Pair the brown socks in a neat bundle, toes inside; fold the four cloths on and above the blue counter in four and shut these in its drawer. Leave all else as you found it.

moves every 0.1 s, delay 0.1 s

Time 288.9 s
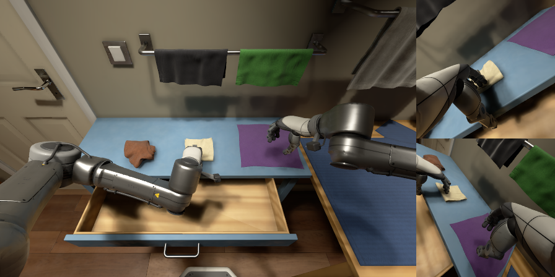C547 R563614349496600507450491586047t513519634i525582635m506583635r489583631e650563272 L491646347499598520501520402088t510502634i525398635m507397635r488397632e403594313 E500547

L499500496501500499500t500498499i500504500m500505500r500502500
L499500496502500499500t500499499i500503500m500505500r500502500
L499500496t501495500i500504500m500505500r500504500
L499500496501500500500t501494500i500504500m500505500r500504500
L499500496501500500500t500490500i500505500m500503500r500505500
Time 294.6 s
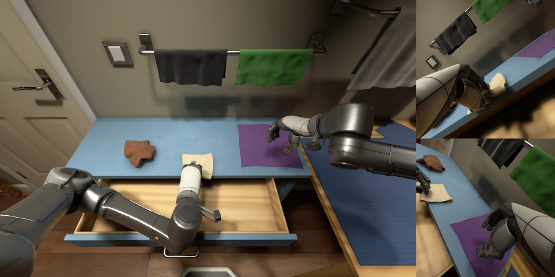C547 R563614349496600507450491586047t513519634i525582635m506583635r489583631e650563272 L491644337499583556500556417000t518452632i526439635m506438635r489444632e406609303 E500547

Lt503471485
Lt503471484
Lt503471484m499513494r500502500
Lt503471484
Lt503471484
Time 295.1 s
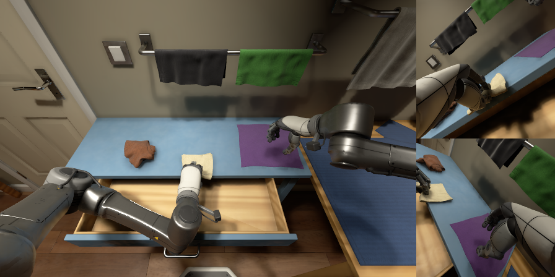C547 R563614349496600507450491586047t513519634i525582635m506583635r489583631e650563272 L491644337499583556501556417000t518452632i529440635m507438636r489444632e406609303 E500547

L499500498t503471484
L499498498t503471484e499503496
L499494499499500500500t503471484e498505494
L499490499t503471484e497504494
L499487499499500500500t503471484e498502497
L499485500t503471484
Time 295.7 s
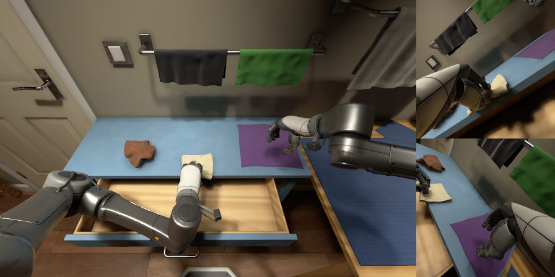C547 R563614349496600507450492586047t513519634i525582635m506583635r489583631e650563272 L491642336499584555500555416000t518452632i529441635m506438636r489445632e405611301 E500547

L499485500499500499500t503471484
L499484500499500499500t503471484
L500484499499500500500t503471484e500502498
L500483499499501501500t503471484e500507493
L500483498499502500500t503471484e499509490
